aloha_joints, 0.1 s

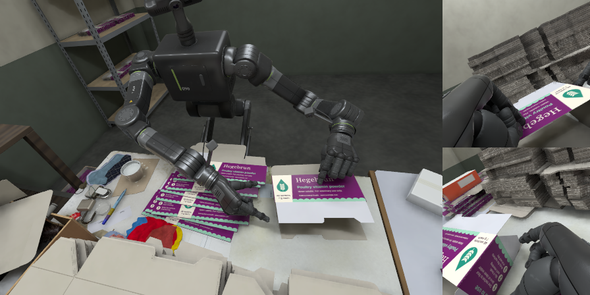R joints 87 -12 -88 55 88 -20 56, 544 335 54, -33 79 -52, 92 39 0, 72, tips 15 -12 123, 15 106 124, 7 43 74, -10 40 66, -21 39 60. L joints -4 47 44 108 89 -47 -19, 484 491 98, 61 -28 -74, -77 -3 -63, 0, tips 21 -44 80, 17 -47 124, 6 -44 74, -10 -40 66, -22 -39 60. Torso joints 149. Camera 880 389 580, -68 -28 -67, -26 96 -14
[-0.073, 0.814, 0.760, 1.891, 1.549, -0.825, -0.329, 0.00, 0.021, -0.044, 0.080, 0.017, -0.047, 0.124, 0.006, -0.044, 0.074, -0.010, -0.040, 0.066, -0.022, -0.039, 0.060, 1.525, -0.203, -1.541, 0.955, 1.532, -0.351, 0.980, 0.75, 0.015, -0.012, 0.123, 0.015, 0.106, 0.124, 0.007, 0.043, 0.074, -0.010, 0.040, 0.066, -0.021, 0.039, 0.060, 0.149]

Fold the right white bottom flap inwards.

[-0.071, 0.814, 0.762, 1.874, 1.562, -0.832, -0.347, 0.00, 0.021, -0.044, 0.080, 0.016, -0.047, 0.124, 0.006, -0.043, 0.074, -0.010, -0.040, 0.066, -0.022, -0.039, 0.060, 1.505, -0.247, -1.498, 0.892, 1.589, -0.373, 0.871, 0.75, 0.015, -0.012, 0.123, 0.016, 0.105, 0.124, 0.007, 0.043, 0.074, -0.010, 0.040, 0.066, -0.021, 0.039, 0.060, 0.149]
